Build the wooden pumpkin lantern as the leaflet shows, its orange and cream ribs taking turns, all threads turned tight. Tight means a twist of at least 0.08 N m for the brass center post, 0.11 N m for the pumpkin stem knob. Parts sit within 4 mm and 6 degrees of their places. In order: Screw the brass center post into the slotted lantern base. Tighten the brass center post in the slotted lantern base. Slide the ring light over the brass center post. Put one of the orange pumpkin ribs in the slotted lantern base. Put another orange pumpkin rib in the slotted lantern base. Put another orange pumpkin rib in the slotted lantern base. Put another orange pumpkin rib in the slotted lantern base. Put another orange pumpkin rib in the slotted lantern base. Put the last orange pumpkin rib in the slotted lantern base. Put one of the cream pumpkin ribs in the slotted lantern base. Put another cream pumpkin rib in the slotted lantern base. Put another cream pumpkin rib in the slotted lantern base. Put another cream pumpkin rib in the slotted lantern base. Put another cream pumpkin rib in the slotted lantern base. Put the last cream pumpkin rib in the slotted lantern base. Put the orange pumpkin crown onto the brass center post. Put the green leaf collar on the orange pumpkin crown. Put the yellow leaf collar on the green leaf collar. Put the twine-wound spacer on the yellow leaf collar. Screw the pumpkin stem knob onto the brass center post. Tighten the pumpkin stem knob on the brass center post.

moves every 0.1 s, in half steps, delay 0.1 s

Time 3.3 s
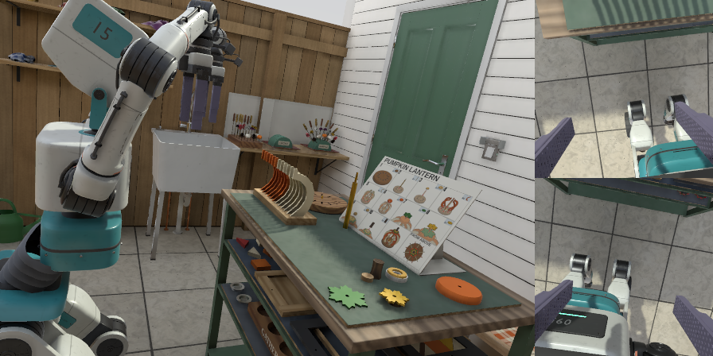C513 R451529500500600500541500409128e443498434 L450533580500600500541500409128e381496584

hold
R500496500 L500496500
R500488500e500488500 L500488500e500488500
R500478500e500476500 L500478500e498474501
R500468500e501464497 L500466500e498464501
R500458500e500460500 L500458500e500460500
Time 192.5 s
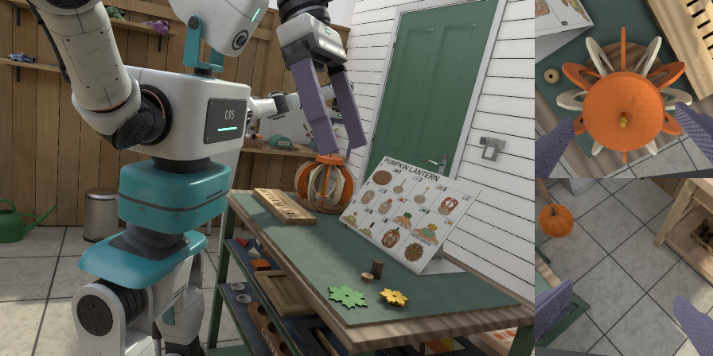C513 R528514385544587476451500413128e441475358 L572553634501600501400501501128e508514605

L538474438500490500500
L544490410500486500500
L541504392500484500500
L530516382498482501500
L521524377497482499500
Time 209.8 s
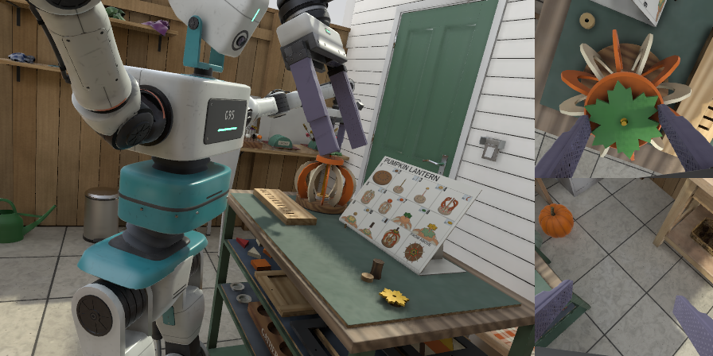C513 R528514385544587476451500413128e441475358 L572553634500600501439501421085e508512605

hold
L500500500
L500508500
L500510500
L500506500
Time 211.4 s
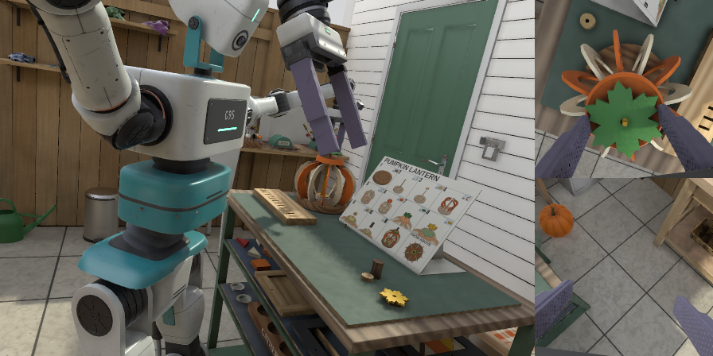C513 R528514385544587476451500413128e441475358 L573553634500600501439501421085e508512605

L499492498
L499488498
hold
L500500500
L500506500
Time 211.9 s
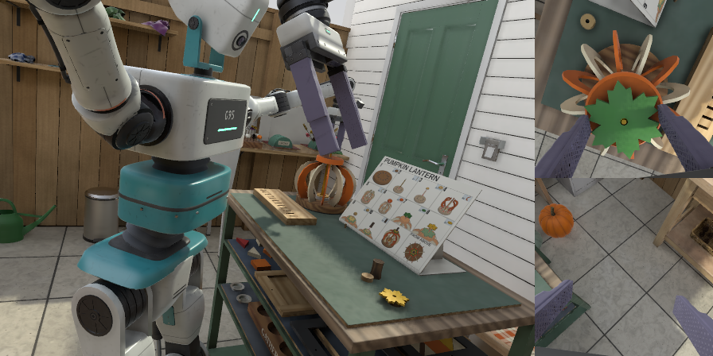C513 R528514385544587476451500413128e441475358 L572551634500600501439501421085e509511604

L500510500
hold
L500502500
hold
hold
L500494500
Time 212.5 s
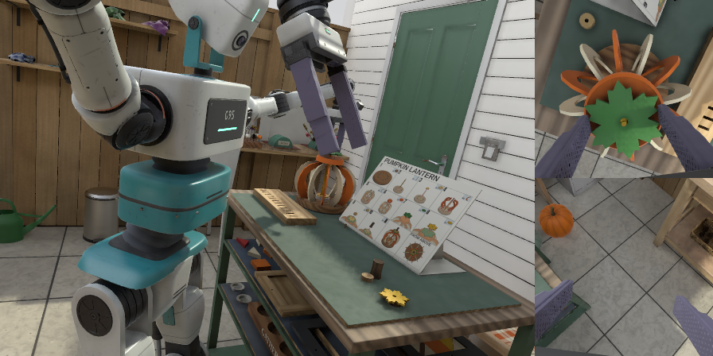C513 R528514385544587476451500413128e441475358 L572553634500600501439501421085e508512605

L500488500
hold
L500500500
L500508500
L500510500
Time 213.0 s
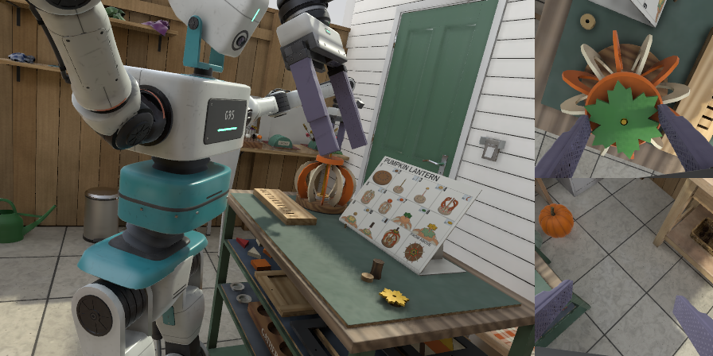C513 R528514385544587476451500413128e441475358 L572552634500600501439501421085e509511604

hold
hold
hold
L500494500
L500488500
L500492500
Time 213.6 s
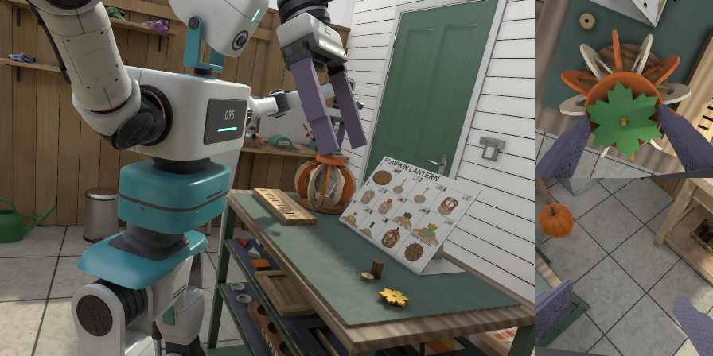C513 R528514385544587476451500413128e441475358 L572552634500600501439501421085e508512605

L500500500
L501508502
L500510500
L500508500
L500502500
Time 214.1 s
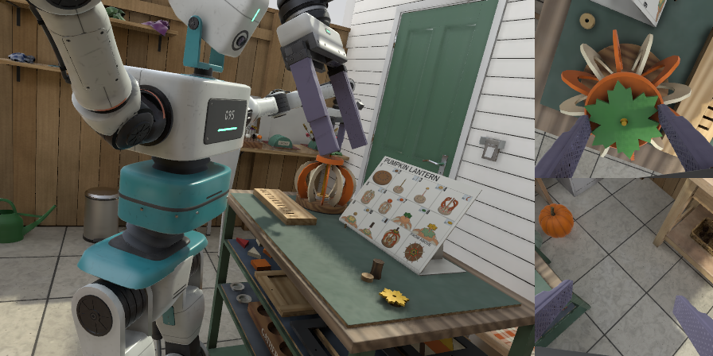C513 R528514385544587476451500413128e441475358 L572553634500600501439501421085e508512605

hold
hold
L500494500
L499488498
L499492498
L499500498
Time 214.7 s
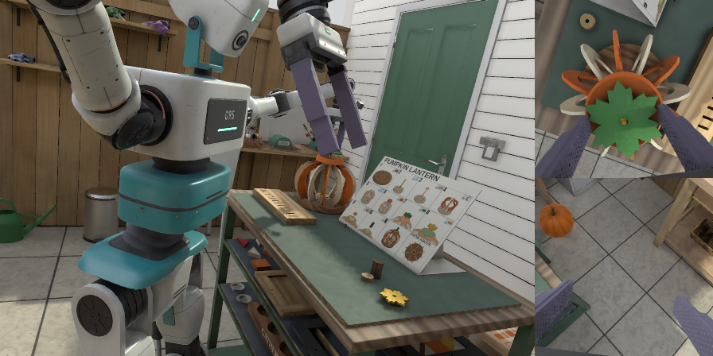C513 R528514385544587476451500413128e441475358 L572552634500600501439501421085e509512604

L500508500
L500510500
hold
hold
hold
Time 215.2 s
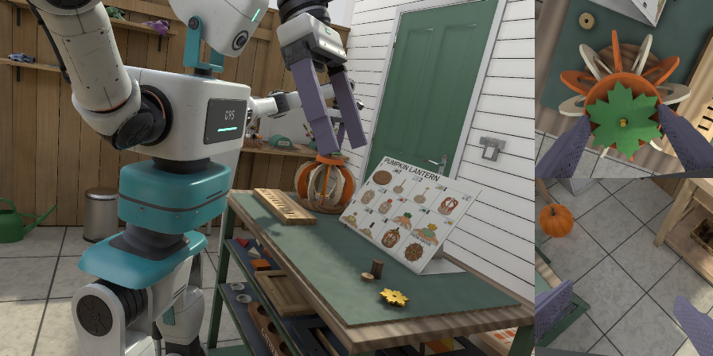C513 R528514385544587476451500413128e441475358 L572553634500600501439501421085e508513605

L501494502
L502488504
hold
L500500500
L500508500
L500510500
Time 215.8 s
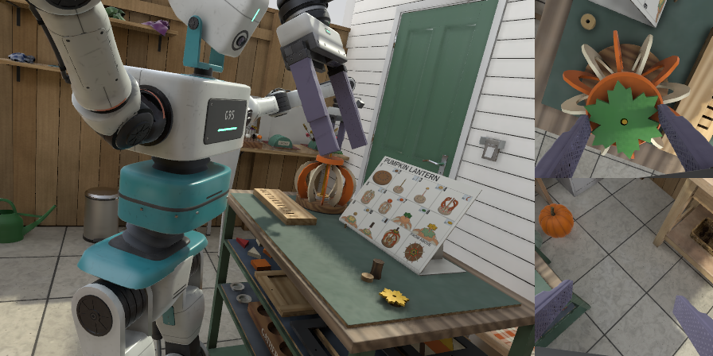C513 R528514385544587476451500413128e441475358 L573551634500600501439501421085e509511604

L500506500
hold
hold
L500494500
L499488498
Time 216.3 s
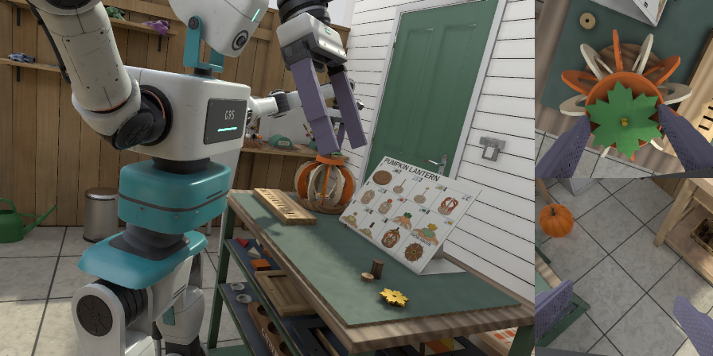C513 R528514385544587476451500413128e441475358 L572553634500600501439501421085e508512605

hold
L498500501
L498508501
L500510500
L500506500
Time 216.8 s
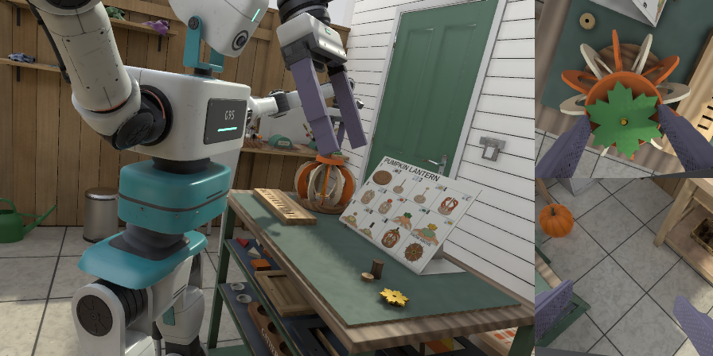C513 R528514385544587476451500413128e441475358 L572552634500600501439501421085e508512605

hold
hold
L500494500
L502488499
hold
L500500500
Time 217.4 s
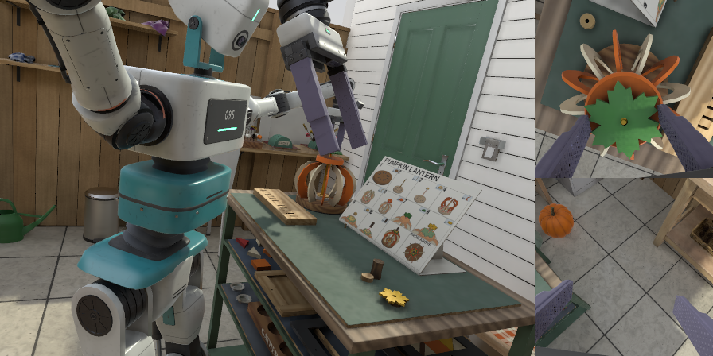C513 R528514385544587476451500413128e441475358 L572552634500600501439501421085e509512604

L500508500
L500510500
L500506500
L500502500
hold
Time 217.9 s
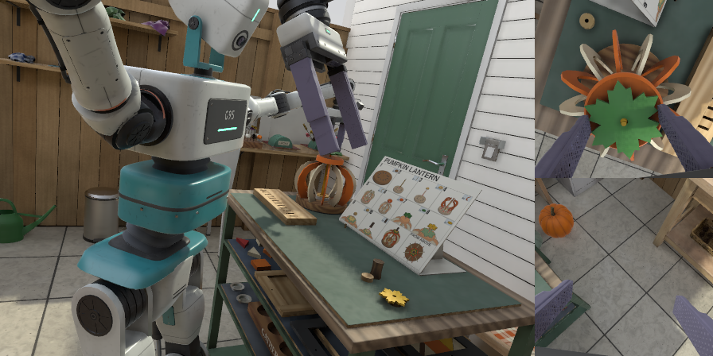C513 R528514385544587476451500413128e441475358 L572553634500600501439501421085e508512605

hold
L500502500
L500502500500502500500
L500504500
L500506500
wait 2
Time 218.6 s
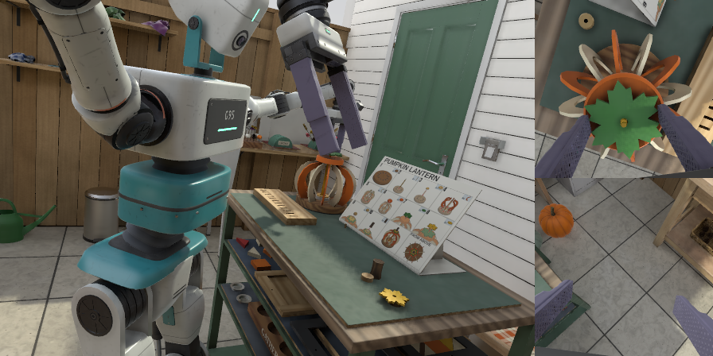C513 R528514385544587476451500413128e441475358 L572554634500600501438501422085e508513605

hold
L500512500
L498522501
L498518501
hold
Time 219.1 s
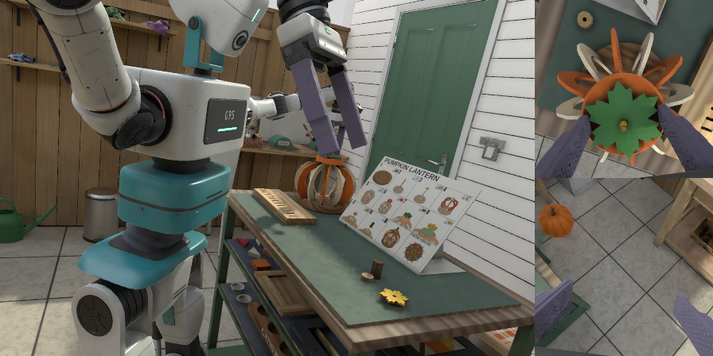C513 R528514385544587476451500413128e441475358 L572557634500600501438501422085e507514605

L500500500500498500500
hold
hold
L500500500500500500524
hold
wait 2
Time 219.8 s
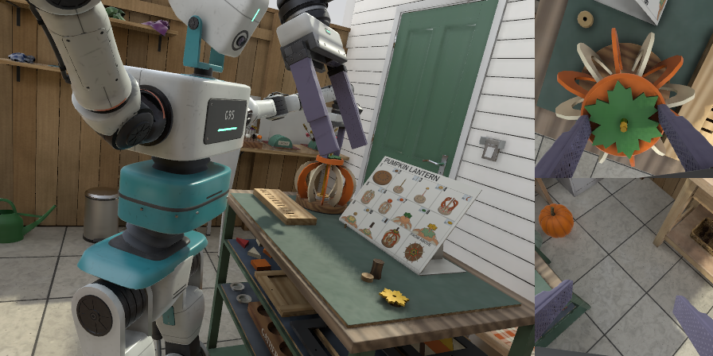C513 R528514385544587476451500413128e441475358 L572557634500600501439501421085e507515605

hold
hold
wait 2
L500482500
L500460500
L500446500
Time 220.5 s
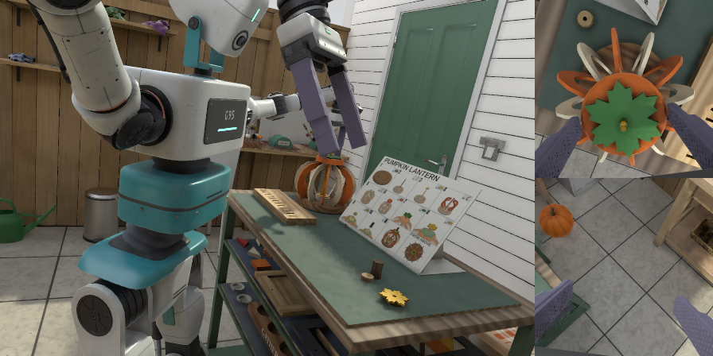C513 R528514385544587475451500413128e441475358 L572556634500600501439501421109e508514605

L504446494500502500476
L517460467500504500500
L533478436501504502500
L537496409501508502500
L536510390500510500500
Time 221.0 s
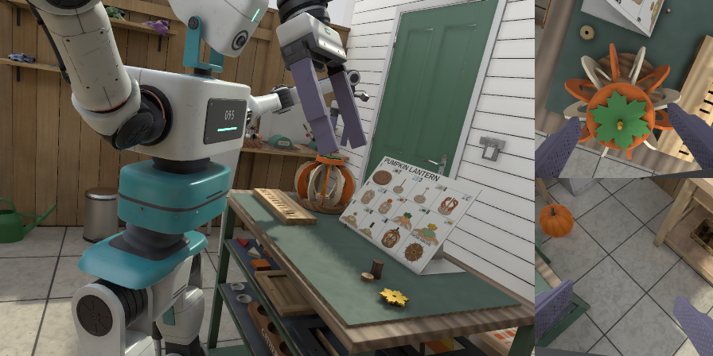C513 R528514386544586475451500413128e441475358 L576544627500600501437501422109e512507602

L530520382499510498500
L525528377497510499500e505498497
L520534376496510500500
L515534376496510500500
L513536375497510499500
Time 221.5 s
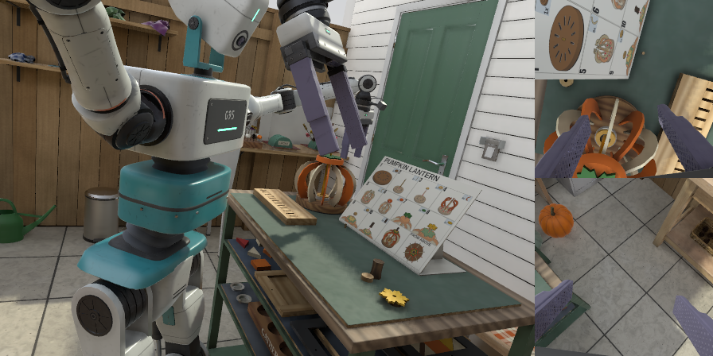C513 R528514385544587475451500413128e441475358 L584550595500600502430502429085e514508601

L511538376497510499500
L510540378497510499500e528480477
L509540381497510499500
L507540382497510499500
L507540382497510499500
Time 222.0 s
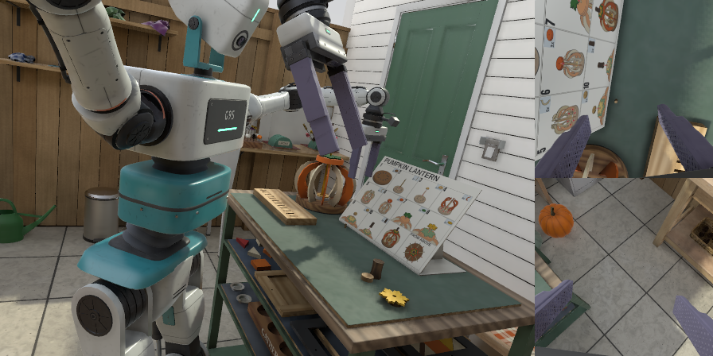C513 R528514385544587475451500413128e441475358 L587560562500600502423501436085e521504595

L508540384497510499500
L507540386497510499500e548480444
L506540385497510499500e549482437
L506538385497510499500e550490430
L506540385497510499500e549496424
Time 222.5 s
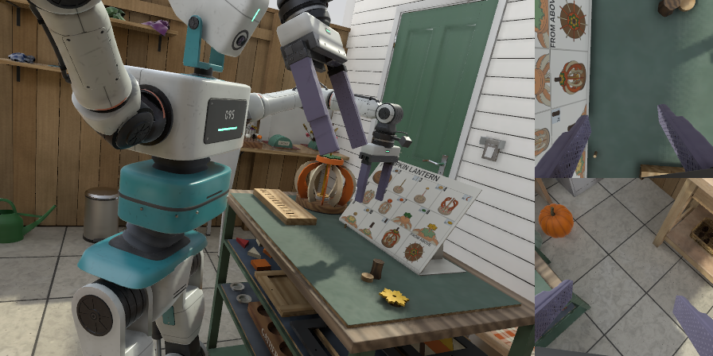C513 R528514385544586475451500413128e441474358 L589571531500600502418501443085e534499581

L506540385497508499500e546498418
L506540385497508499500
L506540385499510498500
L506540385499510498500
L507538386499510498500
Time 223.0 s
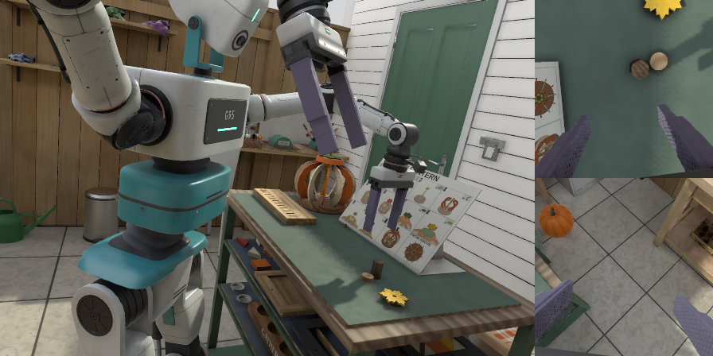C513 R528514385544586475451500413128e441475358 L590582499500600501413501451085e547500557

L506538389497508499500e520522398
L507538394498508501500
L506534401499508498500
L505530408499508498500
L504524424499506498500
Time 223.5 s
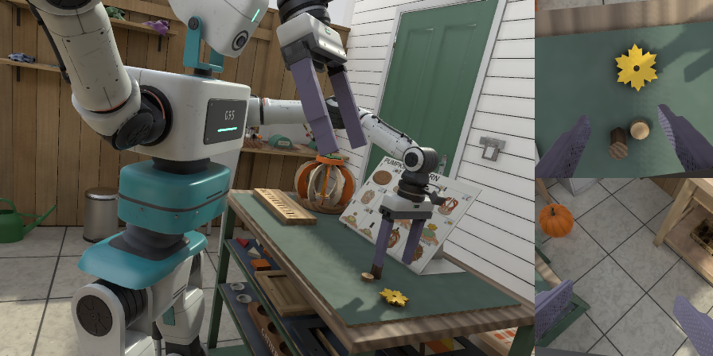C513 R528514385544587475451500413128e441475358 L592593469500600501409500458085e552508529

L504520442499504498500
L503512467
hold
hold
hold
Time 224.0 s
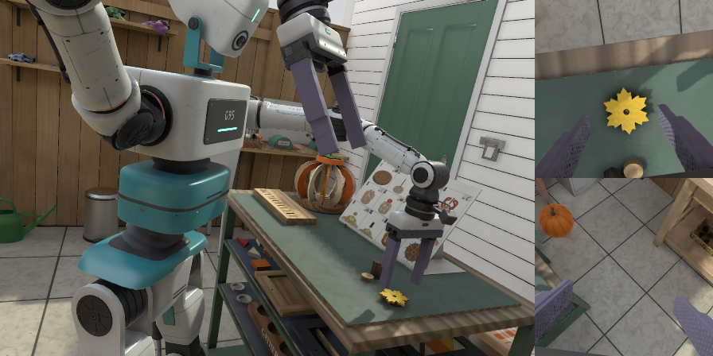C513 R528514385544587475451500413128e441475358 L592597456500600501408501461085e550514515

hold
hold
hold
L503500501
hold
L500500500
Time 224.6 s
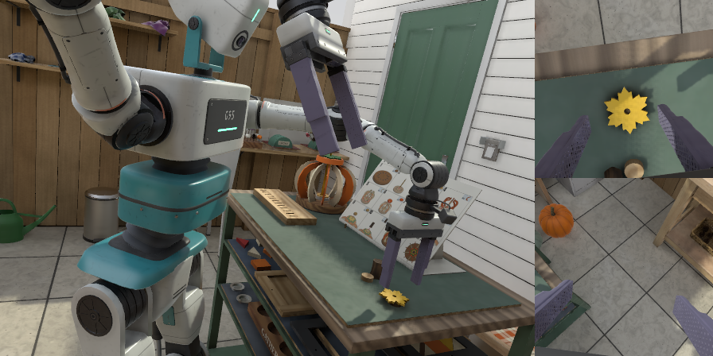C513 R528514385544587476451500413128e441475358 L593597456501600501408501461085e550514516

hold
hold
L496498502
L490500503500502500500e501488506
L492516502
L498534501
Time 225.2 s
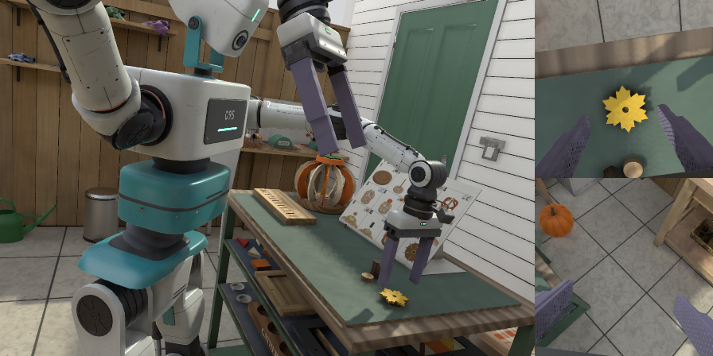C513 R528514385544587476451500413128e441475358 L592597456501600501408501462085e550513516

L500542500
L500536500
L500524500
L500512500
hold
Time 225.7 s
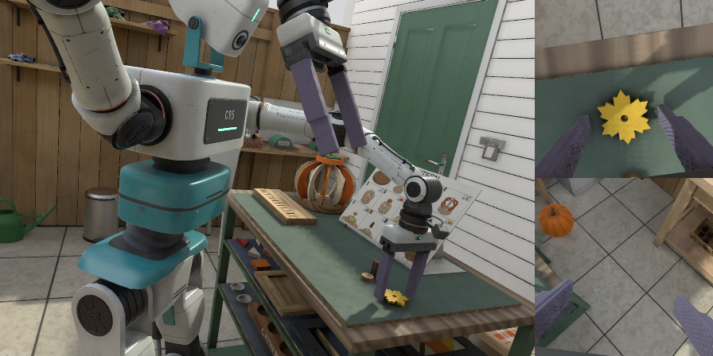C513 R528514385544587476451500413128e441475358 L592606456500600501408501462085e551518515

hold
L500500500
hold
L500500500500500500460
L500500500500500500460
L500500500500500500460
L500500500500500500460
L500500500500500500490
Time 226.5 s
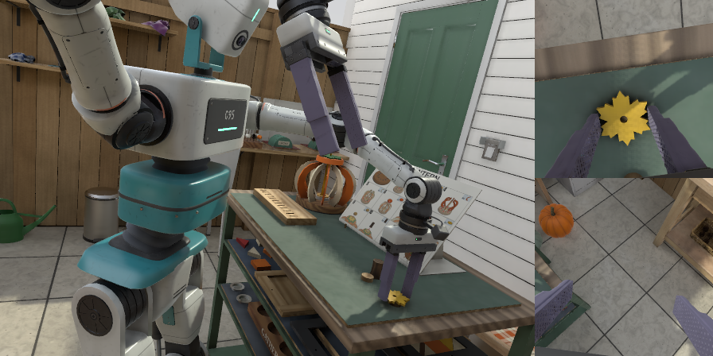C513 R528514385544587476451500413128e441475358 L592606456500600501408501462060e551518515

L500500500500500500490
L500500500500500500490
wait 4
L500482500
L500464504
L500456527500502500500
L498458553500504500500e508458559
L497456578499506503500e506454582
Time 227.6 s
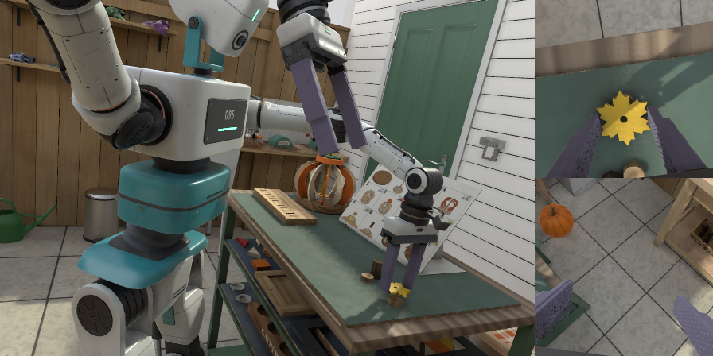C513 R528514385544587476451500413128e441475358 L592600459501600501407501463059e551514519

L496456594499506503500
L497456605501508502500
L495454610501510502500
L496454616501510502500e478472603
L495456619503510501500e470476600
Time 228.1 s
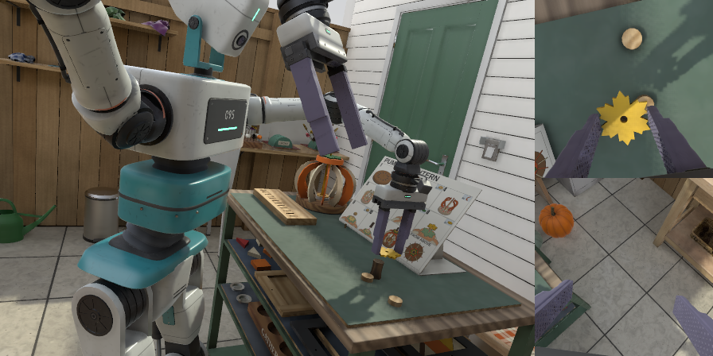C513 R528514385544587476451500413128e441475358 L591588484501600500405501469059e551504546

L496458621503510501500e464482597
L496460621501510502500e459492595
L496460621501510502500e455498588
L496460621503510501500e449502584
L497460623503510501500e449506575
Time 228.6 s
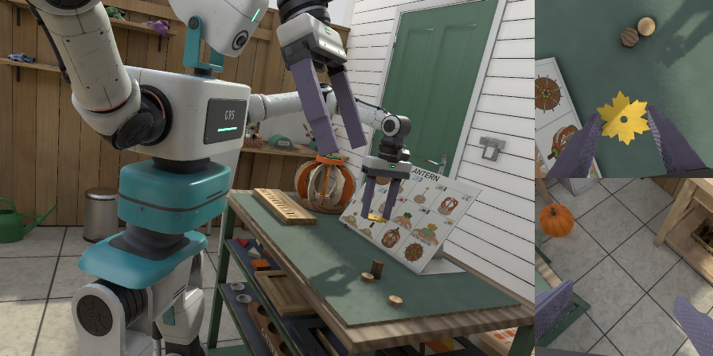C513 R528514385544587476451500413128e441475358 L589576517500600500402500478059e540500573

L497460623503510501500e446510570
L496460621503510501500e449512559
L496460621503510501500
L494460622503510501500
L495460623502508499500
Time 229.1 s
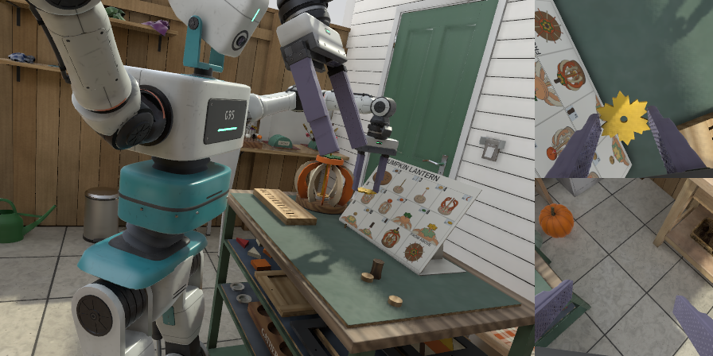C513 R528514385544587476451500413128e441475358 L588565551500600500401500488059e525503592

L495460623502510499500
L494460622503510501500
L493462623503510501500
L491462623503510501500
L488464623502510499500e487496509
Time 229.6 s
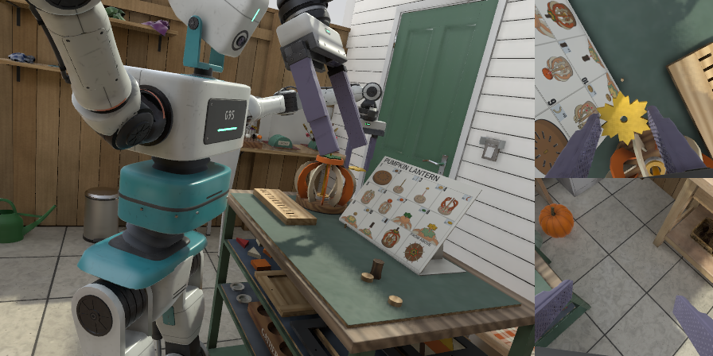C513 R528514385544587476451500413128e441475358 L586554584500600500400500498059e515509600

L486464622502510499500
L480466620503508501500
L475472614503508501500
L469478603504508500500
L464484592504508500500
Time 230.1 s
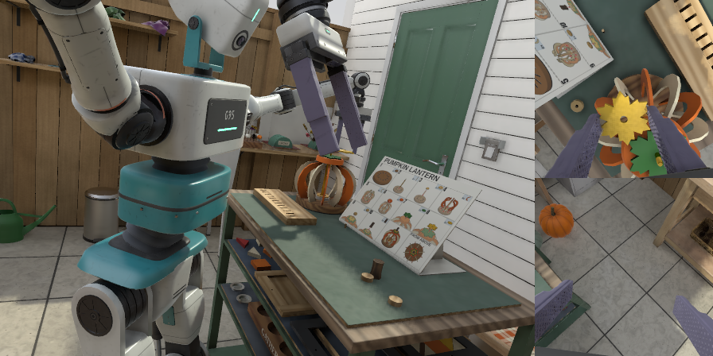C513 R528514385544587476451500413128e441475358 L580546616500600499400500507059e513508602

L460490572504506500500e484498508
L461498551504504500500e469502514
L473508531e477508512
L488516513
L499516503
